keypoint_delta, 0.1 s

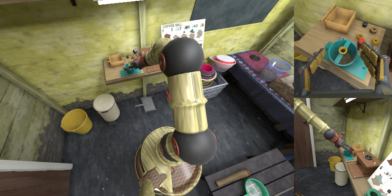R -136 618 711, -56 64 53, 69 0 73, 100. Base. Camera 1484, 0 84 54, 100 0 0

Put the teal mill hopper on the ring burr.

R495512505499500500499500500 B500500500
